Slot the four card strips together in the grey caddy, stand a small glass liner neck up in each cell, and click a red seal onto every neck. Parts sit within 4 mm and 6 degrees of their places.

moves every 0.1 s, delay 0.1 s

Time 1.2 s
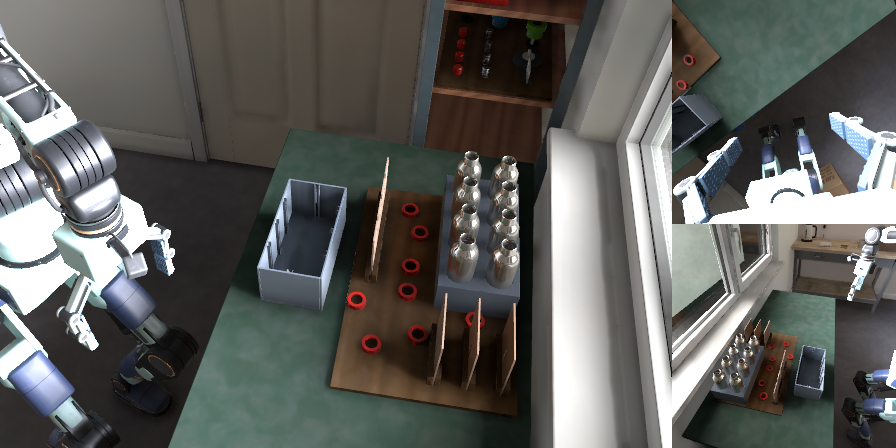C548 R430698387500600501446500416138e368619448

hold
R500498500
R500494500e500494500
R500489500e500487500
R500484500e500482500
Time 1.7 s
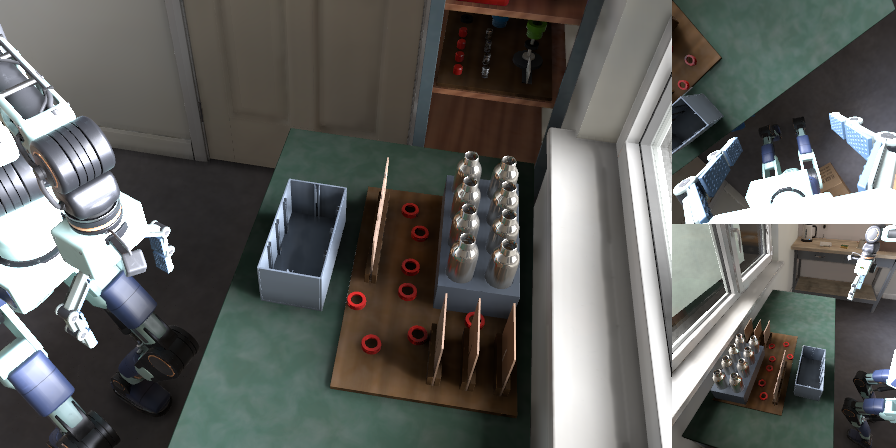C548 R430695387500600501446500416138e368617448

R500478500e500480500
R500474500e500479500
R500475500e500479500
R500478500e500479500
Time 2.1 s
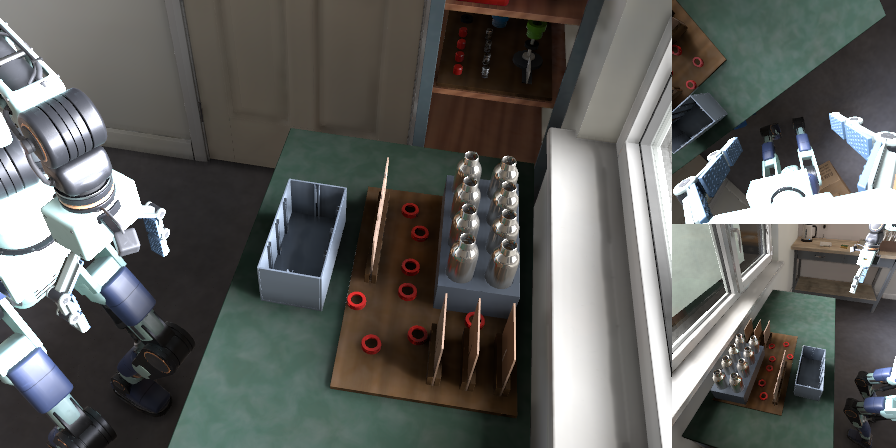C548 R430684387500600501446500416138e368607448

R500480500e500479500
R500480500e500479500
R500480500e500479500
R500480500e500479500
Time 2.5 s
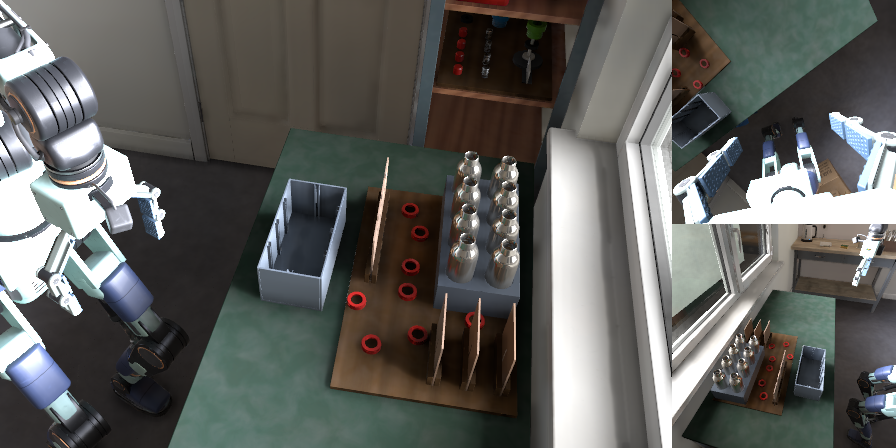C548 R430675387500600501446500416138e368598448

R500480500e500480500
R500480500e500480500
R500480500e500480500
R500481500e500480500
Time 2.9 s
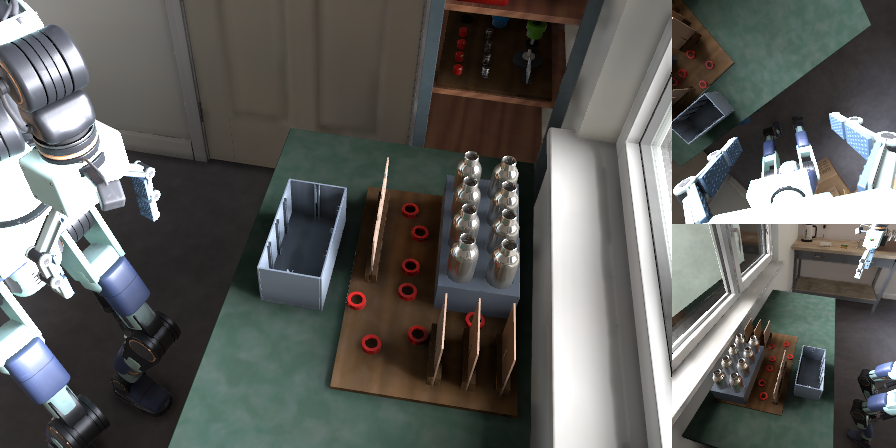C548 R430666387500600501446500416138e368589448

R500480500e500480500
R500479500e500480500
R500481500e500481500
R500482500e500481500
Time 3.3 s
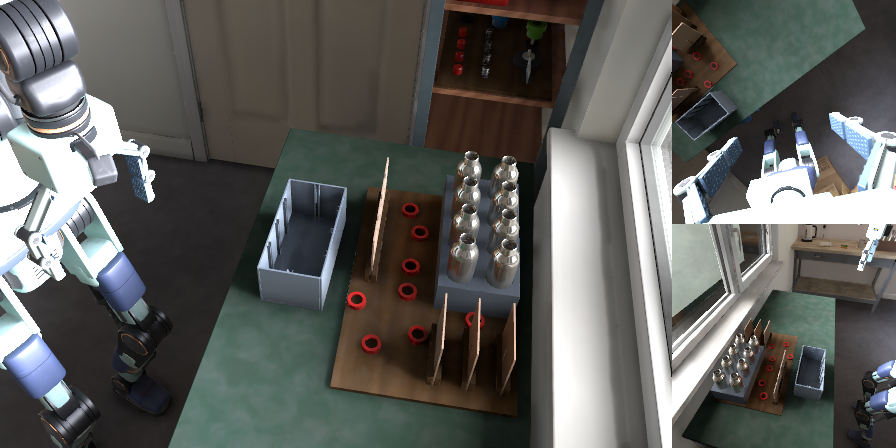C548 R430657387500600501446500416138e368580448

R500484500e500481500
R500489500e500482499
R500495500
hold
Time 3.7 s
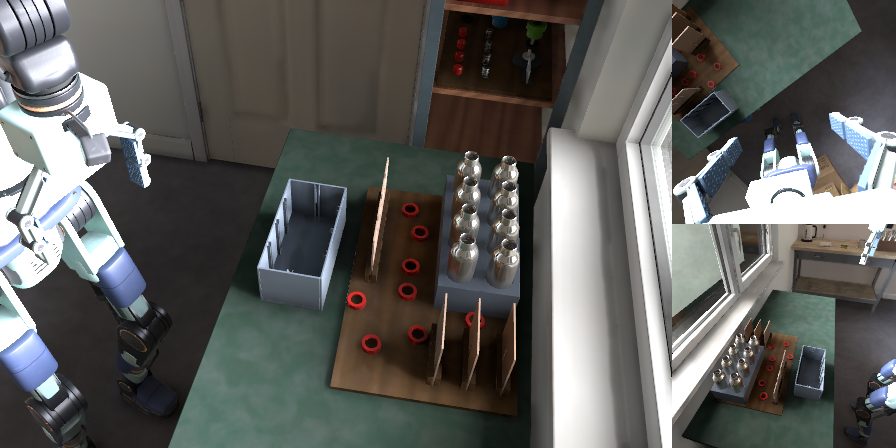C548 R430653387500600501446500416138e368573448

hold
hold
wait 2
B502503505
B505509515
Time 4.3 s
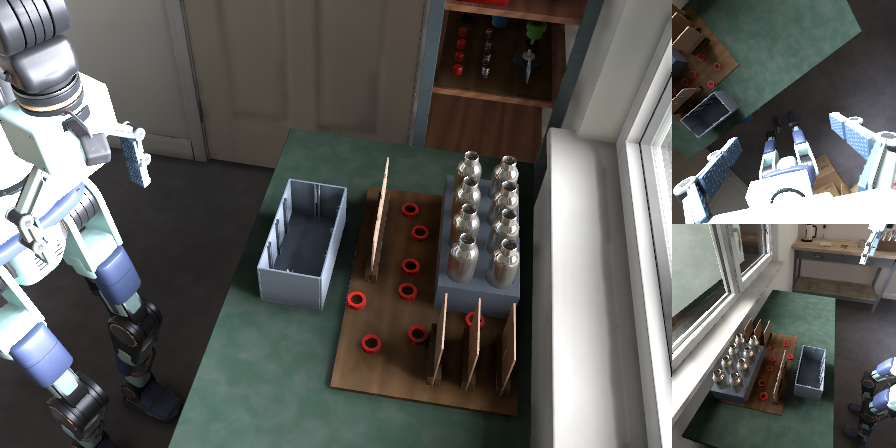C548 R430653387500600501446501416138e368574448

B508516527
B511523537
B514529545
B516532551
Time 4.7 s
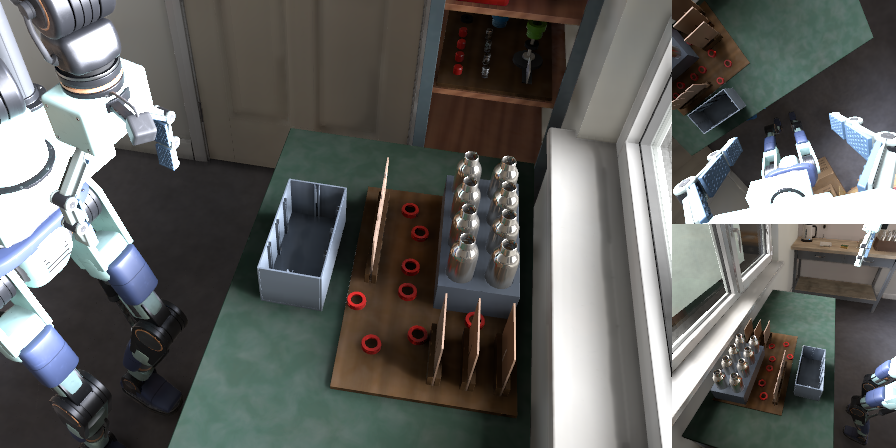C548 R441652397500600501452501412138e375574453

B517533554
B516533554
B515531551
B513527544
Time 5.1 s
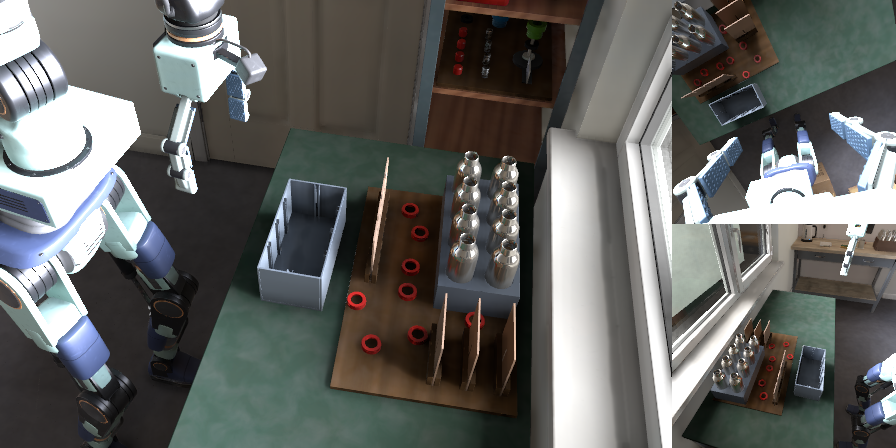C548 R467653424499600501469500405138e393574469

B511522535
B508516525
B505508514
hold
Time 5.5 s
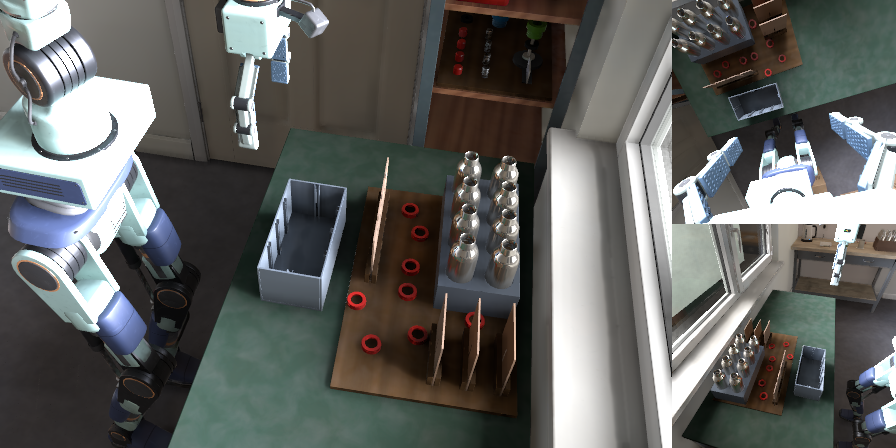C548 R478652441499600500478500402138e399574476

hold
hold
hold
hold
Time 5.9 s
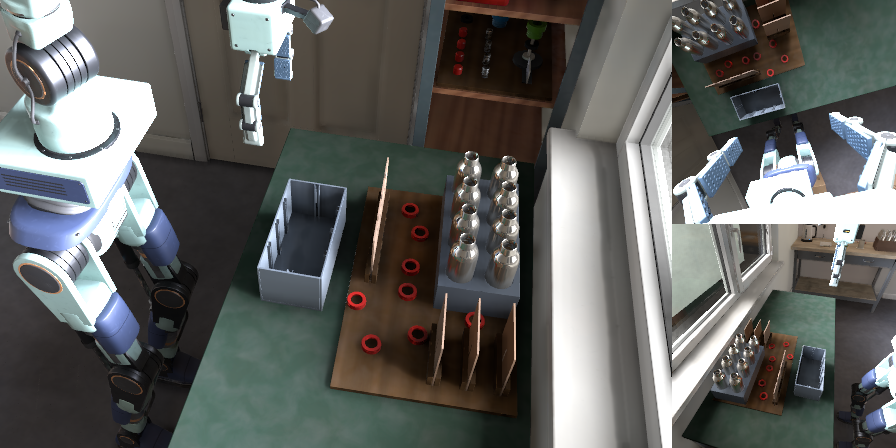C548 R478652440499600501478500402138e399574476

hold
R503505503500497500500
R508511507500493500460
R512517510500489500460
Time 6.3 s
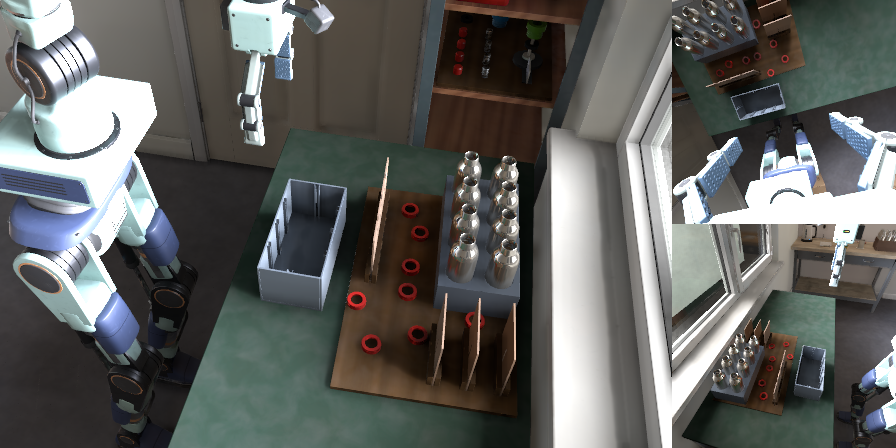C548 R479653441499600501480501402138e399574476

R515522513500486500460
R516525515500483500460
R518527516500482500460
R518527516500483500460
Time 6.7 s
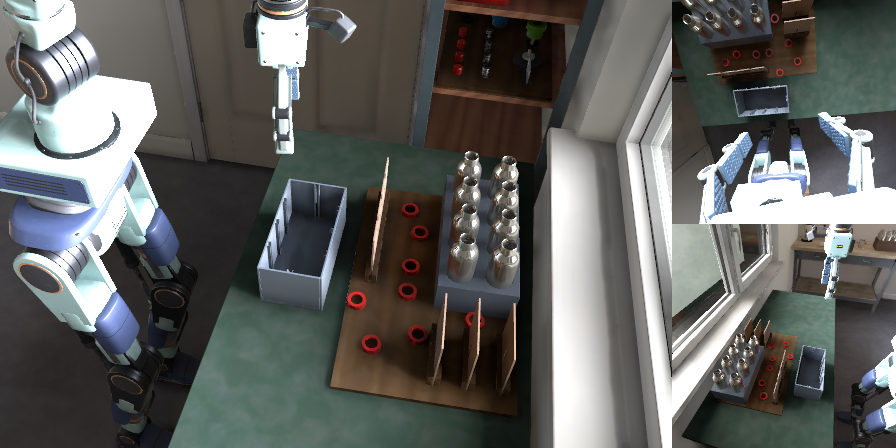C548 R485663446499600501501501400105e404575474

R518527516500483499460
R519527517500482499460
R518527516500482499461
R519527516500482499500
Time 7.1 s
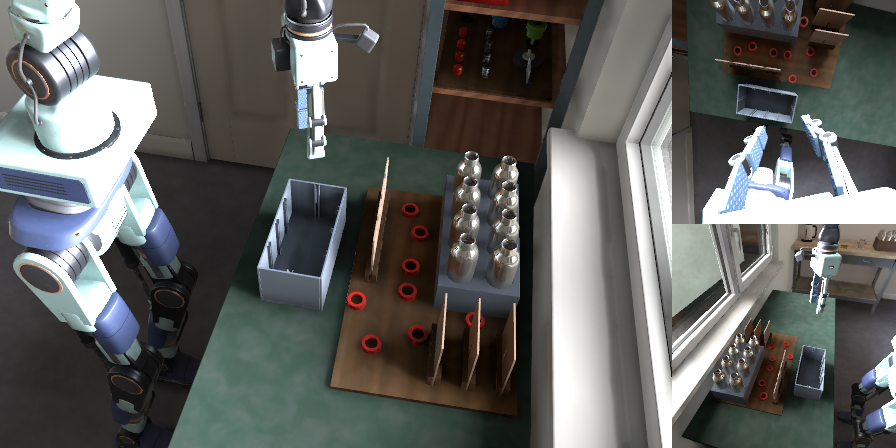C548 R494676454499600500531501405048e414578471

R518526516500482500500
R518526516500482500500
R518527517500482499500
R518527516500483499500
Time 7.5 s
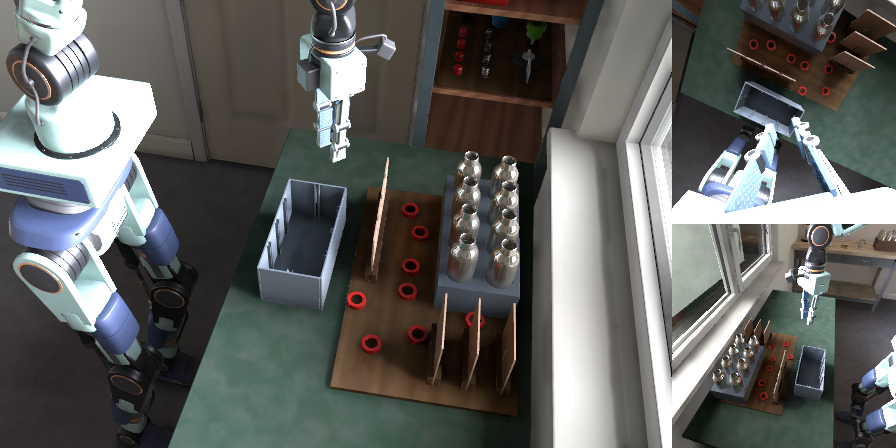C548 R502688461499600500556501417030e424582469

R518527516500482499500
R519527516500482500500
R519527516500483500500
R518527517500482499500
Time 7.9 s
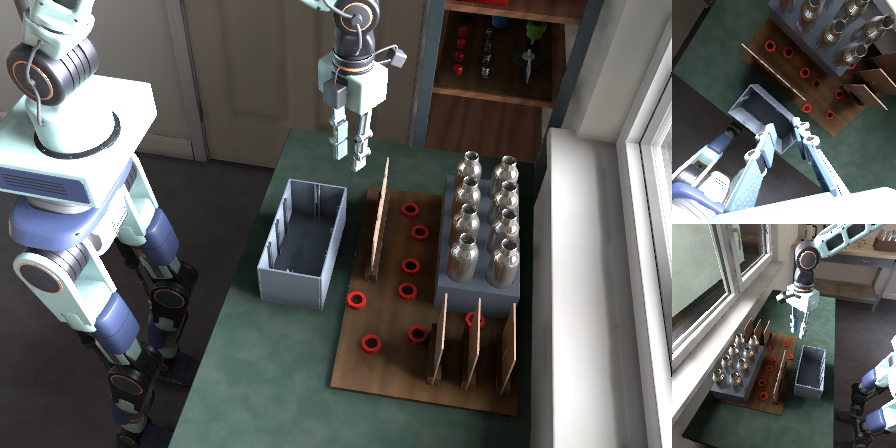C548 R510700469498600500576501435030e435588467

R517527516500482499500
R518527516500482499500
R519528516500483499500
R518529516500483500500
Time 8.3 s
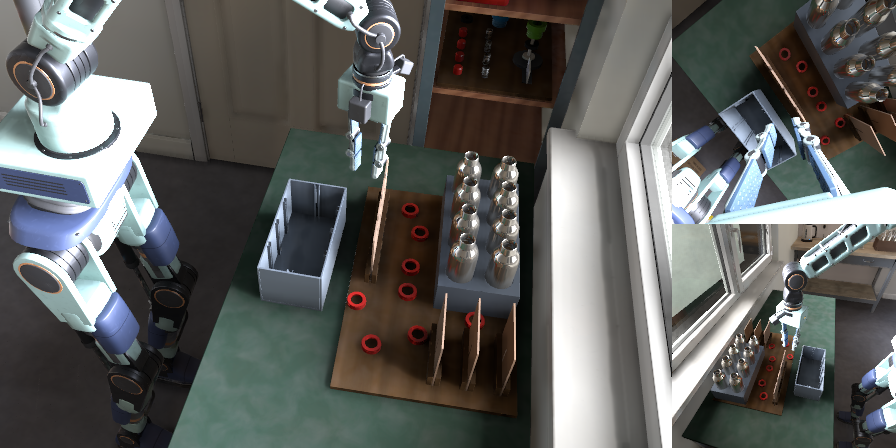C548 R518712476499600500591501459030e446596466

R516530515500483500500
R513528512500487499500
R510525509500490499500
R506518506500494499500
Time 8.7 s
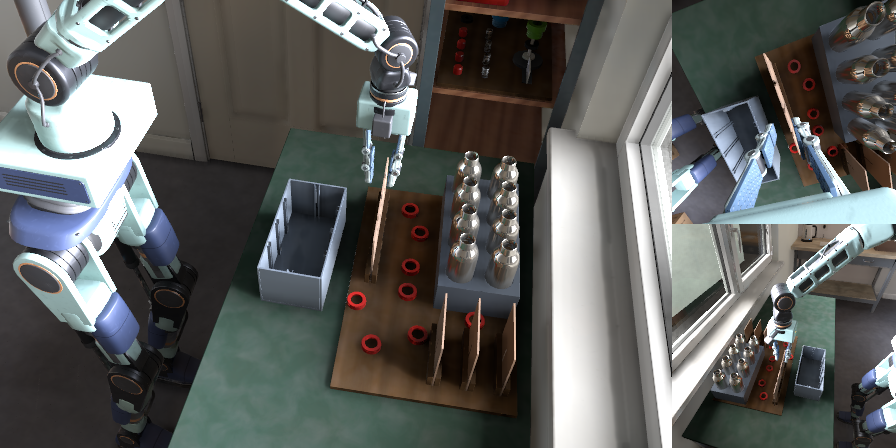C548 R524725482499600500598501480030e455606467

R503512502
R500507500
R500503500
hold
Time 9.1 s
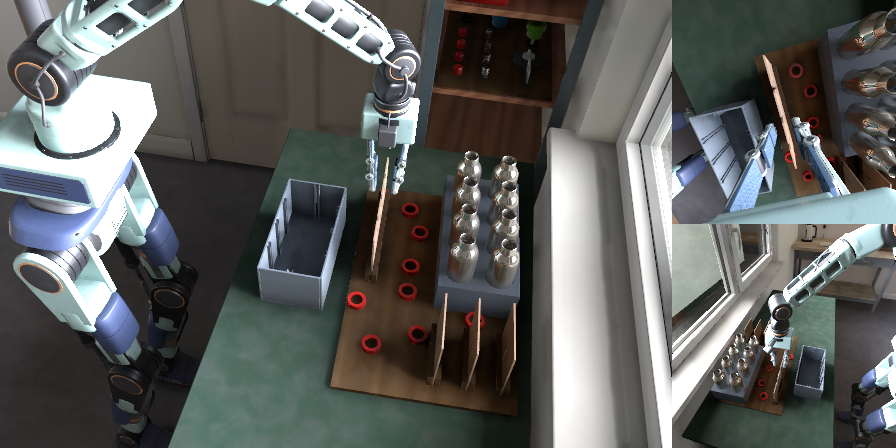C548 R525730483499600500599501484030e457607467

R500501500500499500500
R500500500
hold
hold
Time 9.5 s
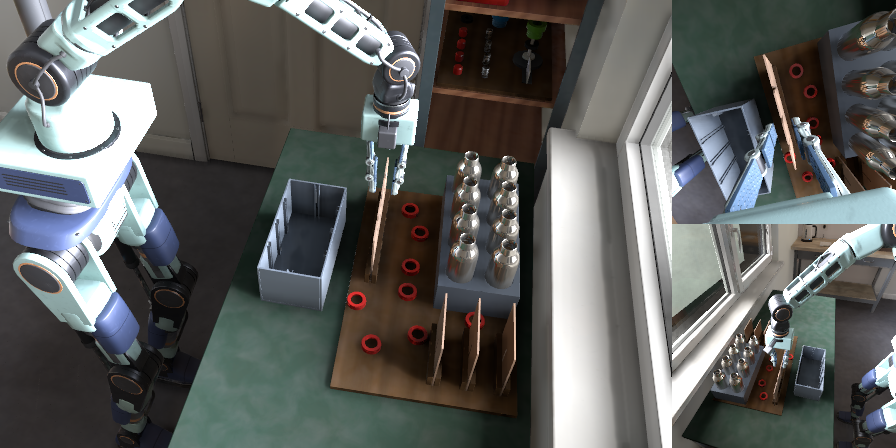C548 R525730483499600500599501484030e457608467

hold
R499506499501501500500
R497513499
R498519499
R500522500
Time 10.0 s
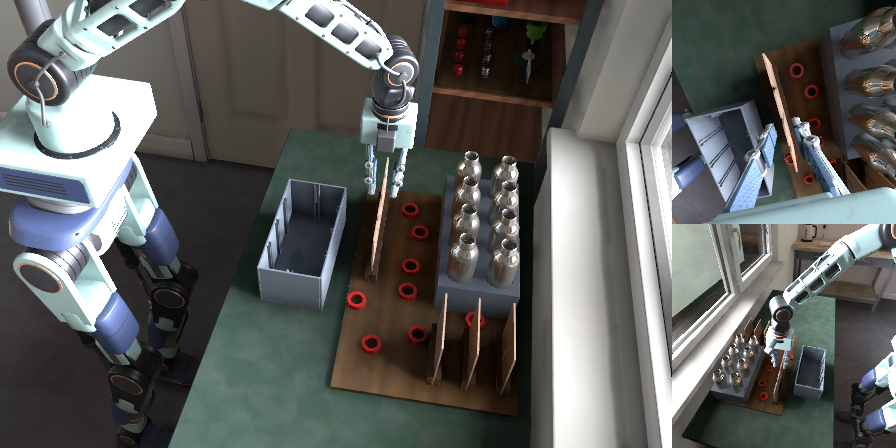C548 R525733483499600501599501483030e458609466

R500521500
R500518500
R500512500
R500508500
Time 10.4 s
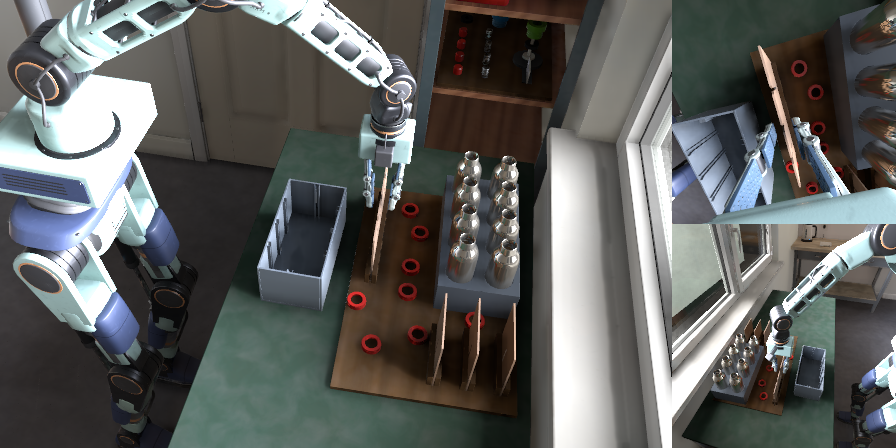C548 R525741482499600501599501483030e461613466

hold
hold
R500499500500500500470
R500500500
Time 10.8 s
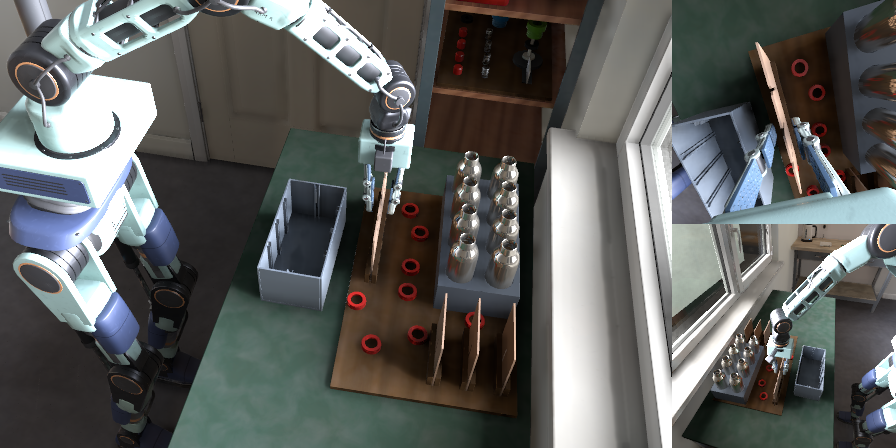C548 R525744482499600501599501483030e462614466

hold
hold
hold
hold
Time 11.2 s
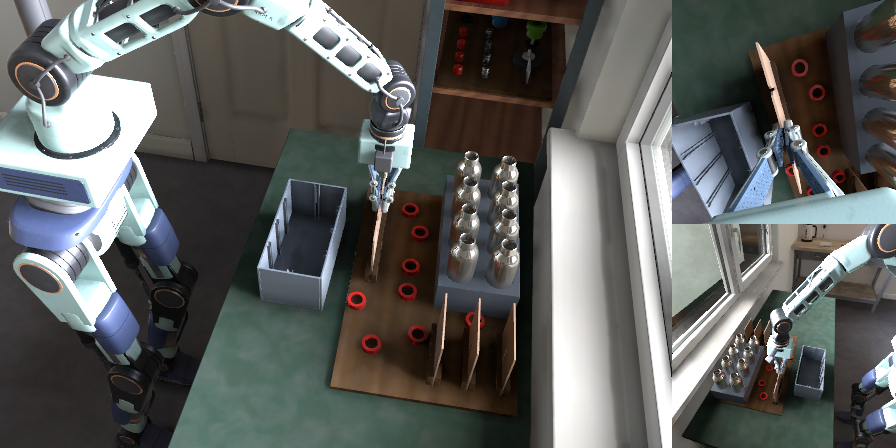C548 R525744482499600501599501483002e462614466

hold
hold
R500491500
R500480500
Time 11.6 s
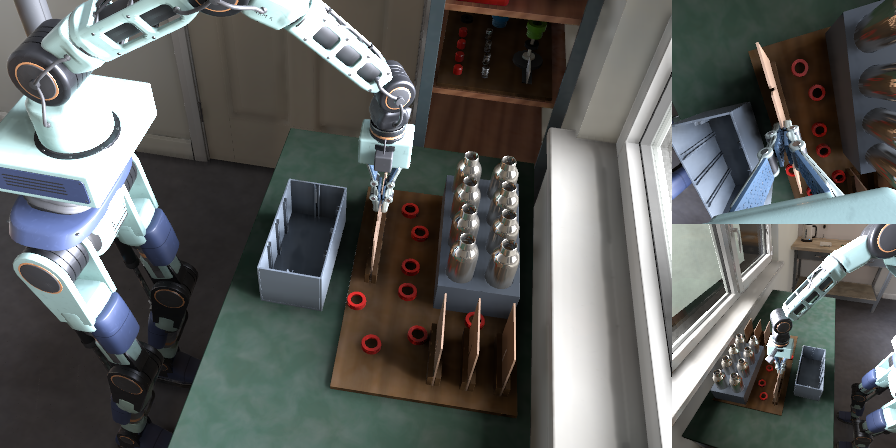C548 R525744482499600501599501483002e462614466

R498467500
R495458499
R485455495499501501500
R472459492
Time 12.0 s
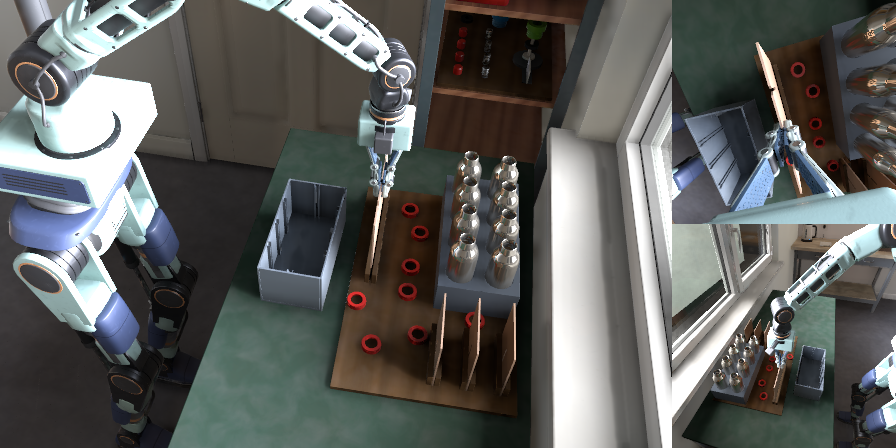C548 R523728482500600500599500483002e453603466

R462467489499501501500
R455476487499501501500
R451483486499502501500
R451489486
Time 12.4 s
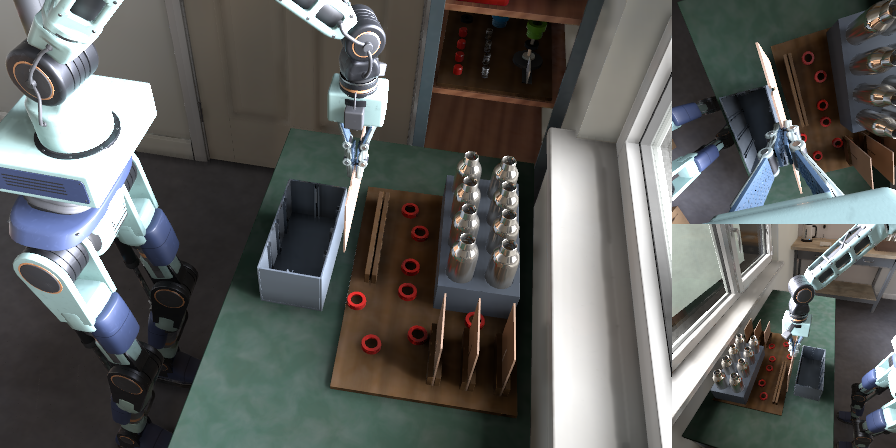C548 R506714477500600499598500482002e435588466

R458496488499501502500
R467502490499501502500
R480507494
R490509497
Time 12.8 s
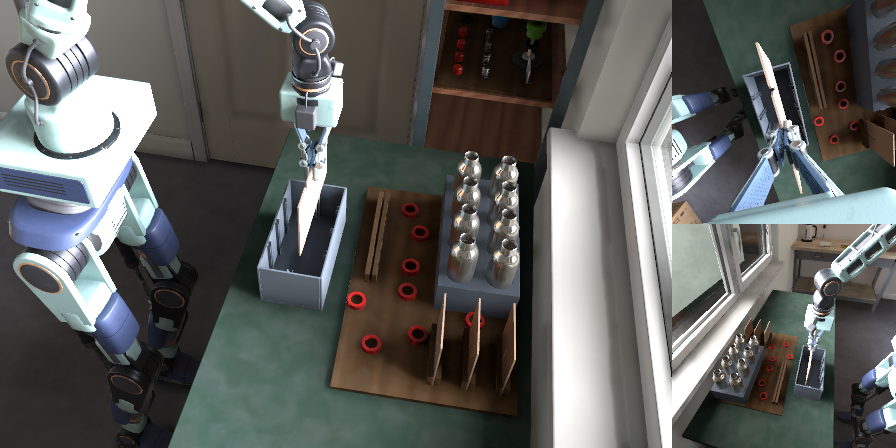C548 R489713472499600497598501480002e426583467

R497508499
R499505499499500500500
hold
hold
